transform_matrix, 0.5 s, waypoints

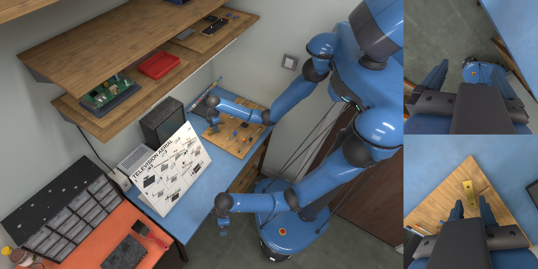R 522 -333 61, 0 0 -100, 36 -93 0, 36. L 528 260 76, 0 0 -100, 0 -100 0, 94. Base. Camera 591 642 1196, 1 -63 -77, -100 4 -4
right matrix: 0.931 0.365 0.000 0.522 0.365 -0.931 -0.004 -0.333 -0.001 0.004 -1.000 0.061; gripper: 0.036
left matrix: 1.000 0.000 0.001 0.528 0.000 -1.000 0.001 0.260 0.001 -0.001 -1.000 0.076; gripper: 0.094
base: 0.000 0.000 0.000

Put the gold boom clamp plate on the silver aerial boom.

right matrix: 0.925 0.380 0.001 0.521 0.380 -0.925 -0.003 -0.332 0.000 0.003 -1.000 0.025
